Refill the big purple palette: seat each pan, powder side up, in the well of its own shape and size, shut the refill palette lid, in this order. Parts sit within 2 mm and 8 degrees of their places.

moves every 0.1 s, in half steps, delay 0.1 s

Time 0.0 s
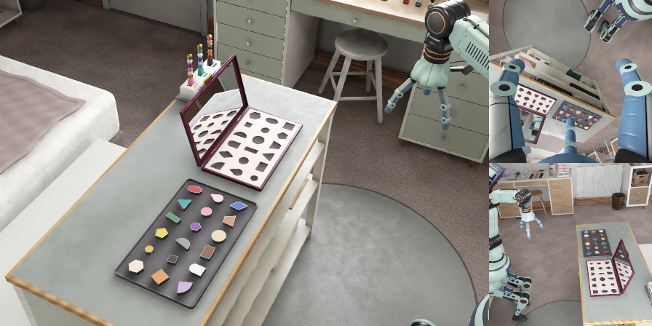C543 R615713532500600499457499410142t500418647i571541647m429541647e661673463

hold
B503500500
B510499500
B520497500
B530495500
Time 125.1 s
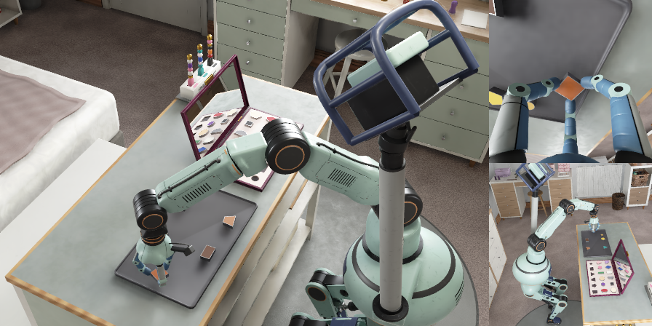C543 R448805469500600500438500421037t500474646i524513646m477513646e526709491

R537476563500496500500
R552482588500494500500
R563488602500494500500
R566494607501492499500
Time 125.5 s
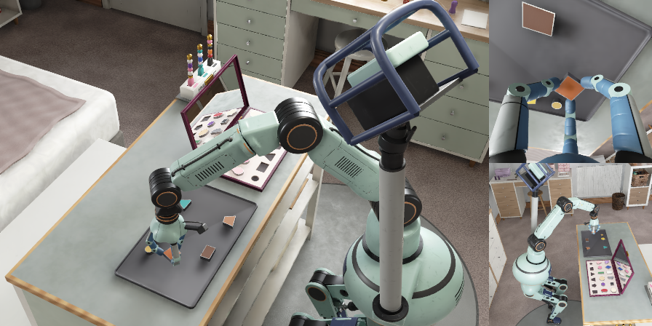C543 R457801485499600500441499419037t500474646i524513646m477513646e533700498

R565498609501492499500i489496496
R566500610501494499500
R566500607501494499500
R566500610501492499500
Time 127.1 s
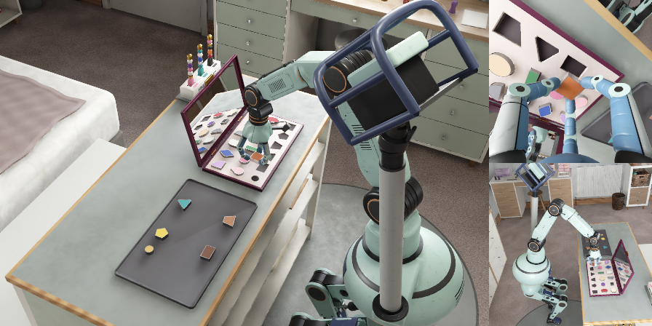C543 R516800582499600500460499408037t500474646i523513646m477513646e563683530

R566500610501492499500
R565502609501492499500
R565502609501492499500
R565504609501494499500
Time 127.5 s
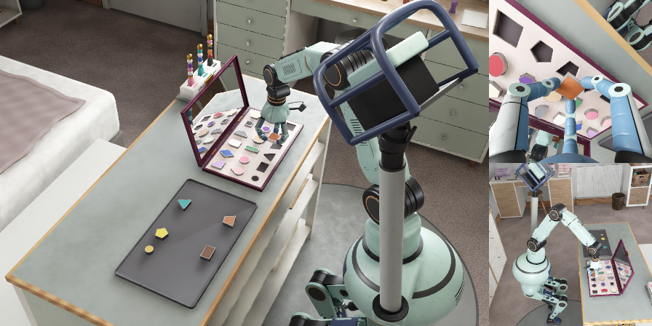C543 R531801606500600499465499406037t500474645i524513646m477513646e565687541

R558506599501494499500
R550506584501494499500
R534506557
R519506535503498500500
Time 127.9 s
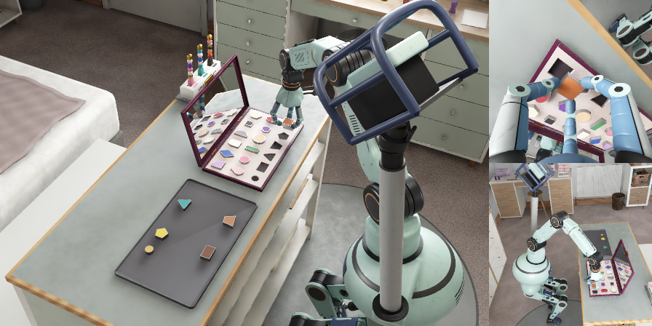C543 R543802626500600499470499405037t500474645i524513646m477513646e568694554

R509502517
hold
R500500500
hold
hold
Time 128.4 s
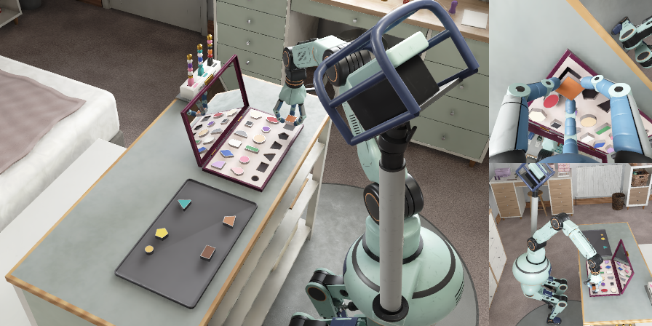C543 R545802629500600500470500405037t500474645i524513646m477513646e569696557

R497506500
R497514500
R499518501
R499520501
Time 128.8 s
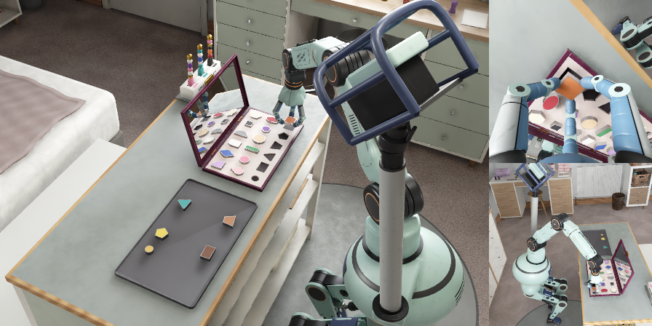C543 R545804629500600500470500405037t500474645i524513646m477513646e569697558

R499518499
R499514499
R500512500
R500508500
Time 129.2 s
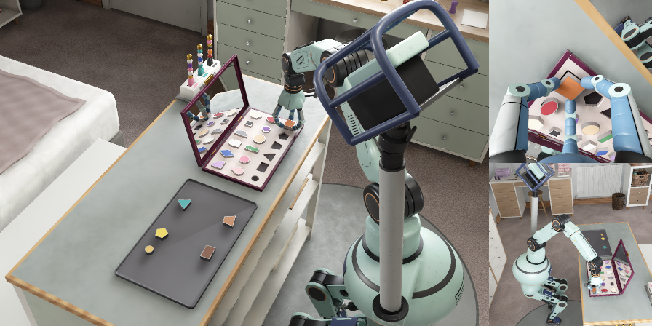C543 R544808629500600500470500405037t500474645i523513646m477513646e568698559

R500504500t500506498i488496496
R500502500
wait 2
Rt500503499i494498498m506497498
Rt500500499i500499500m501500500
Rt500498500i502501500m498501500
Rt500498500
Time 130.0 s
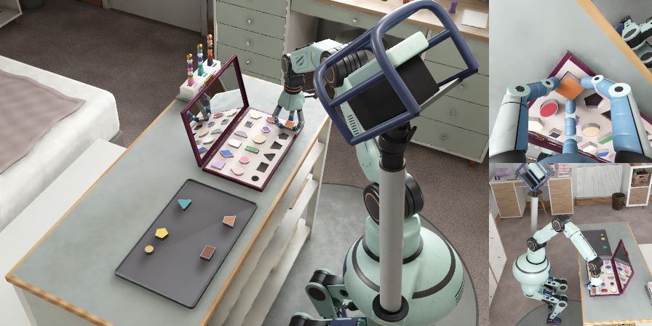C543 R544809629500600500470500405038t500473646i524513646m477513646e568698559

hold
hold
R500494500i501501500
R500478500m499501500
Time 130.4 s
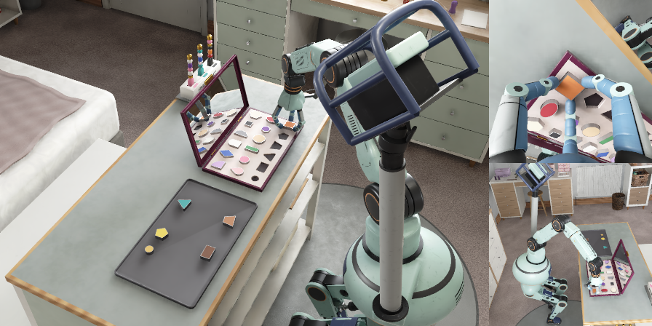C543 R544809629500600500470500405041t500471646i525514645m476514646e568698559

R496468493i499500500m502499500
R484468479500502500500t500504499i493497498m507496498
R465472458500504500500t500498501i502501501m499501501
R445478433500508500500t500502500i498499500m502499500
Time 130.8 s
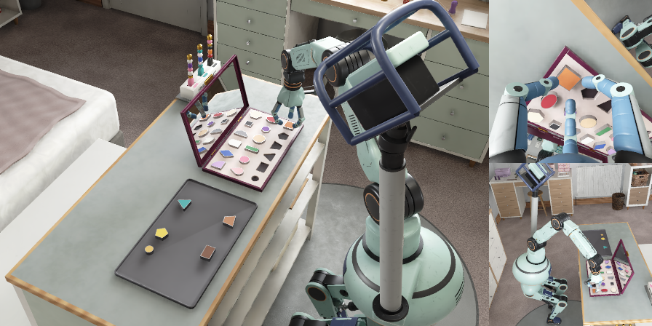C543 R543803627500600500470500405038t500472645i524514645m477513645e568695556

R431486413500510500500t500498502i503502502m496502502
R426492404499512501500t500499501
R423496401499512501500
R421500403499512501500
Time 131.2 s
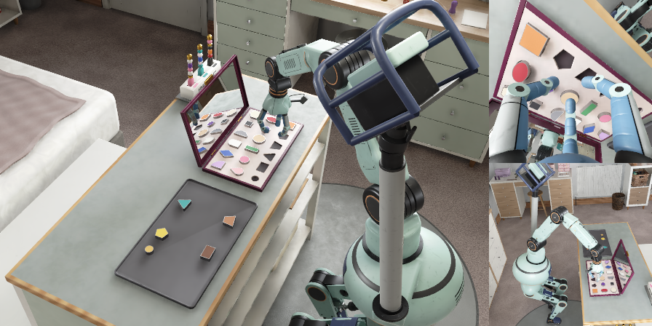C543 R529799610500600501463500407041t500471647i525514646m476514647e565689545

R420500399497514500500
R421500400497512500500
R421500403499512501500
R421500403499512501500
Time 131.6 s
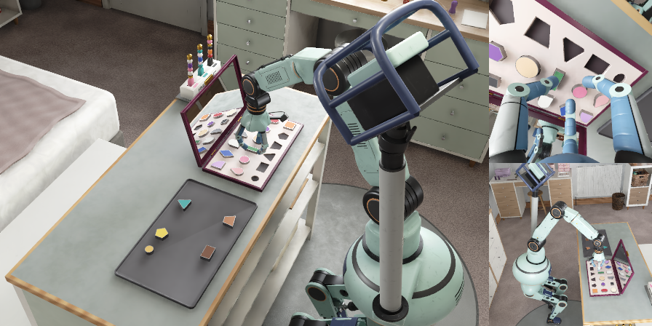C543 R511799587500600500454500411042t500471647i525515647m475514647e560686535

R421498400499512501500
R421498400499512501500
R420500401499512501500
R420500401499512501500
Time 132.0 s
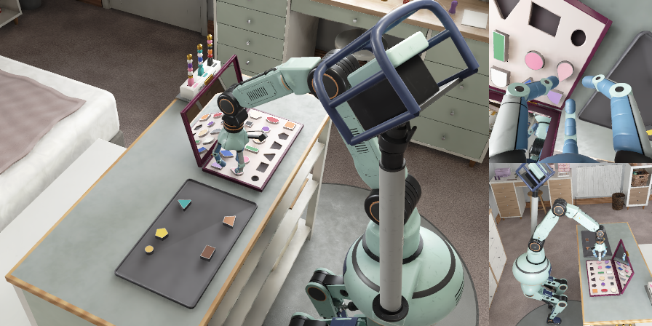C543 R494799566500600501446501416042t500471647i525515647m475514647e555686527

R418500400499514501500
R423500401497514500500
R421500400497512500500
R421500403499512501500
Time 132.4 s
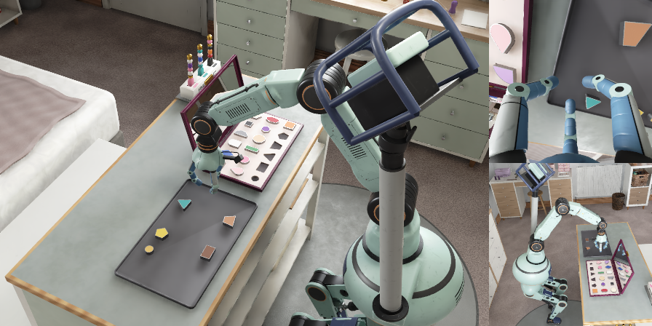C543 R476799543500600500438501422042t500471647i525515647m475514647e547690521

R420502401499512501500
R421504400499512501500
R426508407499512501500
R434510418499510501500
